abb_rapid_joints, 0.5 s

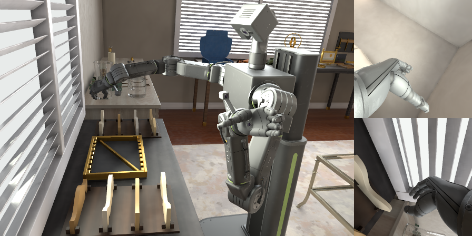R joints 94 41 -94 78 40 -78 30, 702 -347 930, 0 -64 -77, 100 -1 0, 26, tips 13 20 105, 18 59 105, 3 59 105, -10 59 102, -23 61 92. L joints 16 12 30 146 122 62 -88, 351 509 1146, 67 72 16, 72 -57 -40, 81, tips 13 10 103, 18 -89 104, 3 -90 105, -11 -90 102, -24 -88 86. Torso joints 616. Base. Camera 592 966 1331, -19 -91 -36, -98 18 6
T_ROB_R: MoveAbsJ [94.0,41.5,-94.3,77.8,40.1,-78.2,29.7], vmax, fine, tool0;
T_ROB_R: g_MoveTo 25.9;
T_ROB_R: Set_thumb [12.6,20.2,104.7];
T_ROB_R: Set_index [17.6,58.5,105.4];
T_ROB_R: Set_middle [3.4,58.7,105.4];
T_ROB_R: Set_ring [-10.5,58.8,102.3];
T_ROB_R: Set_little [-22.8,61.2,92.2];
T_ROB_L: MoveAbsJ [15.8,12.5,29.6,146.1,121.7,61.9,-87.5], vmax, fine, tool0;
T_ROB_L: g_MoveTo 80.6;
T_ROB_L: Set_thumb [12.6,10.3,103.3];
T_ROB_L: Set_index [17.7,-89.0,104.3];
T_ROB_L: Set_middle [3.3,-89.5,105.3];
T_ROB_L: Set_ring [-10.6,-90.1,102.1];
T_ROB_L: Set_little [-23.6,-87.9,85.7];
Set_torso [616.4];
Set_base [0.0,0.0,0.0];

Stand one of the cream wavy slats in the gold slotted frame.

T_ROB_R: MoveAbsJ [93.9,41.4,-94.2,78.6,40.4,-78.1,29.1], vmax, fine, tool0;
T_ROB_R: g_MoveTo 25.4;
T_ROB_R: Set_thumb [12.1,20.2,104.2];
T_ROB_R: Set_index [17.6,58.7,105.4];
T_ROB_R: Set_middle [3.4,58.5,105.6];
T_ROB_R: Set_little [-22.9,61.1,92.2];
T_ROB_L: MoveAbsJ [15.6,12.5,29.8,146.1,121.8,61.9,-87.5], vmax, fine, tool0;
Set_base [-0.2,0.1,0.0];
